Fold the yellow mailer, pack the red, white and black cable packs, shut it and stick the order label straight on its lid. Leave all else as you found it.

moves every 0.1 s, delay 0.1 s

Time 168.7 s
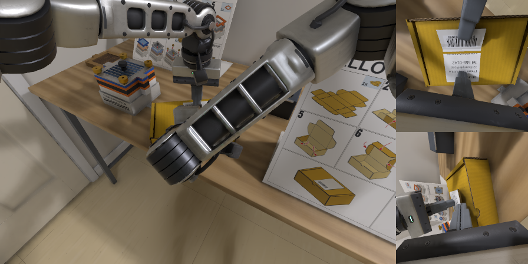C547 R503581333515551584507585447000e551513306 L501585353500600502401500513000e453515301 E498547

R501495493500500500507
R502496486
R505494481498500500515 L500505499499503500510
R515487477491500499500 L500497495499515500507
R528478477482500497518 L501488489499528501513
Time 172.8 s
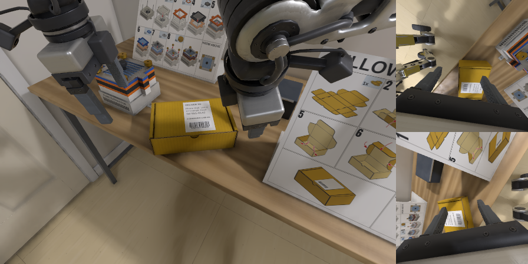C547 R527559315521588542512540409070e586499296 L463556321513599508504491600090e396502275 E498547

hold
hold
hold
hold
hold
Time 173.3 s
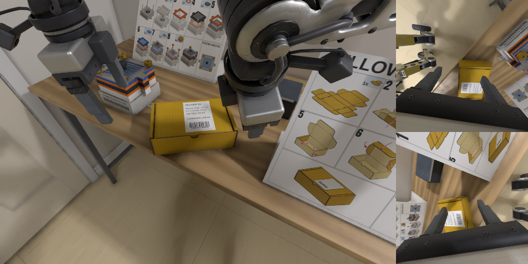C547 R527559315521588542512540409070e586499296 L463557321513599508504491600090e396502275 E498547

done
